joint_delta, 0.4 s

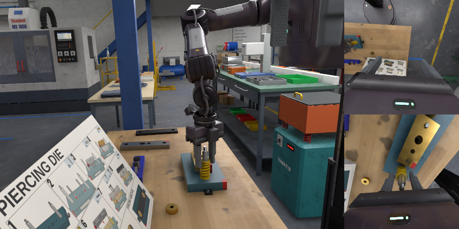R joints 85 11 -119 97 -61 -9 55, 380 -15 84, 0 0 -100, -86 -50 0, 42. L joints 15 136 -7 123 -71 43 119, 338 408 437, 0 -1 -100, 3 100 -1, 110. Torso joints 923. Base. Camera 508 730 431, -4 -97 -25, -100 5 -4

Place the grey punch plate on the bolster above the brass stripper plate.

R596554557587432569530500 L501501502499498502499500 T499 B500500500
